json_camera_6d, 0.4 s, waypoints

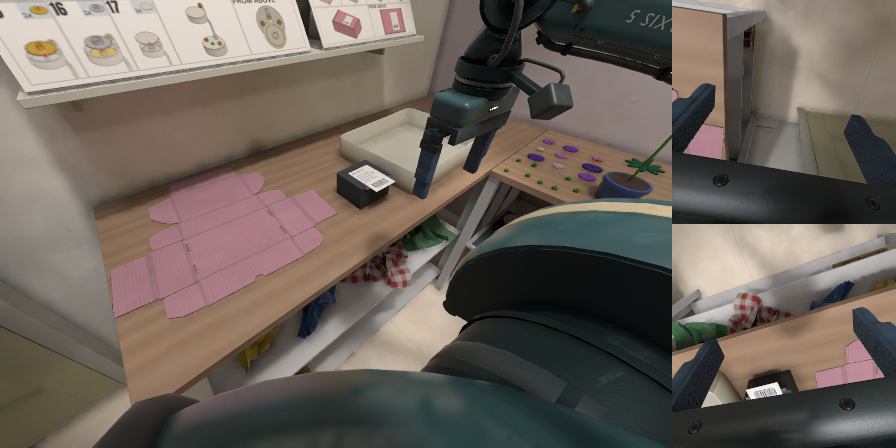R 172 -74 383, 0 72 69, -83 39 -41, 110. L -412 176 230, 0 72 69, -83 39 -41, 110. Base. Head -34 44. Camera 470, 0 -72 -69
{"right": {"position": [0.172, -0.074, 0.383], "rotation": [0.563, 0.573, -0.595, -0.826, 0.390, -0.407], "gripper": 0.110}, "left": {"position": [-0.412, 0.176, 0.230], "rotation": [0.564, 0.571, -0.596, -0.826, 0.391, -0.407], "gripper": 0.110}, "base": [0.000, 0.000, 0.000], "head": [-0.599, 0.765]}

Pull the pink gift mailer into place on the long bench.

{"right": {"position": [0.173, -0.074, 0.383], "rotation": [0.564, 0.572, -0.596, -0.826, 0.390, -0.407], "gripper": 0.110}, "left": {"position": [-0.411, 0.176, 0.230], "rotation": [0.564, 0.572, -0.595, -0.826, 0.390, -0.407], "gripper": 0.110}, "base": [0.025, 0.036, -0.103], "head": [-0.599, 0.765]}
